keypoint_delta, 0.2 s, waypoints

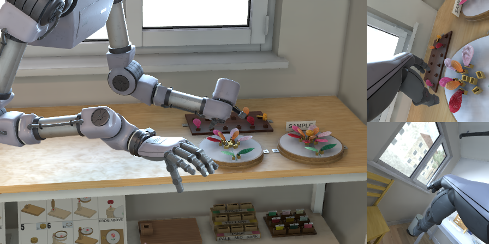R 38 678 1216, 60 71 -36, 59 -70 -40, 96, tips 15 -12 123, 26 105 124, 5 106 125, -16 106 122, -40 102 103. L 129 830 1896, -37 86 34, -44 16 -89, 74, tips 15 -5 124, 25 -93 126, 5 -95 125, -11 -40 65, -27 -38 59. Base. Camera 930, 1 41 91, 100 -2 0

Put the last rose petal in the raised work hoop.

R499500500501500501501500501 L468496532524504523539516476t500490500i500506500m500511500r500500500l500500500 B500500500
